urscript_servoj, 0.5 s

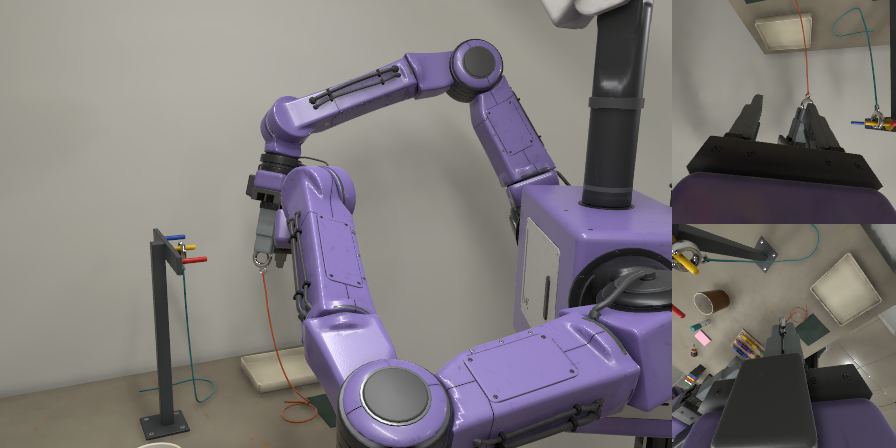R joints 158 14 17 94 9 -67 39, 545 -172 287, 16 22 -96, -11 -96 -24, 7. L joints 76 31 120 112 65 73 155, 466 -75 295, 20 -78 -60, 98 19 9, 58. Torso joints 710. Base. Camera 330 872 566, 9 -97 -22, -100 -9 1
servoj([2.7624, 0.2529, 0.2943, 1.6362, 0.1505, -1.1719, 0.6851]) # right
rq_move(235) # right
servoj([1.3334, 0.5470, 2.0930, 1.9562, 1.1392, 1.2731, 2.7103]) # left
rq_move(99) # left
set_torso([0.710])
set_base([0.000, 0.000, 0.0000])

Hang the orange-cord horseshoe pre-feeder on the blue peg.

servoj([2.6898, 0.0109, 0.1901, 1.4224, 0.2348, -1.2107, 1.0737]) # right
rq_move(255) # right
servoj([1.3343, 0.5487, 2.0938, 1.9569, 1.1436, 1.2759, 2.7066]) # left
set_base([0.000, 0.000, -0.0002])
